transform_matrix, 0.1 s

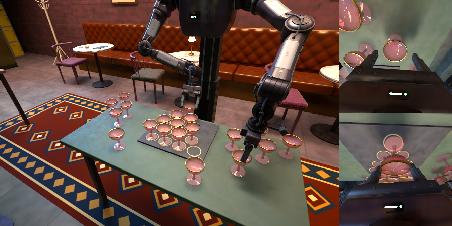R 265 9 871, 52 7 -85, -14 99 0, 79. L 512 366 872, 1 -10 -99, 100 1 0, 97. Base. Camera 1124 351 1399, -74 -41 -53, -48 88 -2
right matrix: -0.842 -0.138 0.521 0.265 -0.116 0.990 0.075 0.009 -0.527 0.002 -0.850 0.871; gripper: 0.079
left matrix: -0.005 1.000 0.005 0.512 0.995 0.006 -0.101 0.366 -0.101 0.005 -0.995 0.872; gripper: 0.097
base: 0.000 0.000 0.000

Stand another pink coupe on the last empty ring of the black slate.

right matrix: -0.842 -0.138 0.522 0.265 -0.116 0.990 0.075 0.008 -0.527 0.002 -0.850 0.872; gripper: 0.071
left matrix: -0.006 1.000 0.005 0.511 0.995 0.006 -0.101 0.363 -0.101 0.004 -0.995 0.872
